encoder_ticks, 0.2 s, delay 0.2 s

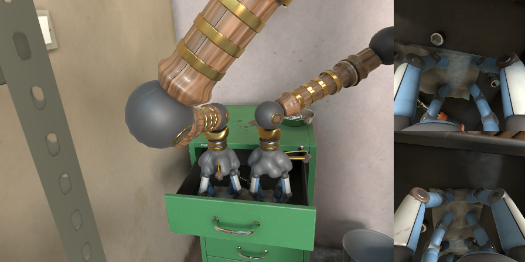R joints 8 44 -104 81 45 -74 -15, 450 142 726, 0 0 -100, -18 98 0, 44, tips 0 -32 179, 32 0 179, 0 32 179, -32 0 179. L joints 67 45 -115 92 42 -74 -29, 541 269 726, 0 0 -100, -32 95 0, 66, tips 0 43 178, 43 0 178, 0 -43 178, -41 0 178. Torso joints 503. Camera -195 620 1297, 86 -34 -38, -40 -91 -10
2140,2552,865,2970,2557,1208,1879,44,0,-32,179,32,0,179,0,32,179,-32,0,179,2812,2566,737,3096,2525,1207,1723,66,0,43,178,43,0,178,0,-43,178,-41,0,178,503

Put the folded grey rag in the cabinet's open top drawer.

2142,2551,864,2967,2555,1213,1878,47,0,-34,180,32,0,179,0,32,179,-33,0,179,2810,2567,742,3089,2529,1210,1717,23,0,25,172,17,0,169,0,-17,169,-16,0,169,503
